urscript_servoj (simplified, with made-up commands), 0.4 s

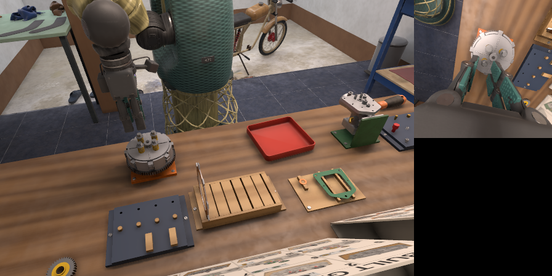R joints 157 32 15 103 -38 -65 115, 703 -345 144, 0 1 -100, 100 -7 0, 28. Torso joints 456. Base. Camera 1266 -307 529, -73 19 -65, 29 96 -4
servoj([2.7403, 0.5509, 0.2569, 1.7922, -0.6626, -1.1343, 2.0085])
rq_move(190)
set_torso([0.456])
set_base([0.000, 0.000, 0.0000])

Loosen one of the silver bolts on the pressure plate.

servoj([2.7222, 0.5453, 0.2516, 1.7981, -0.6655, -1.1077, 2.0108])
set_base([0.000, 0.000, -0.0002])
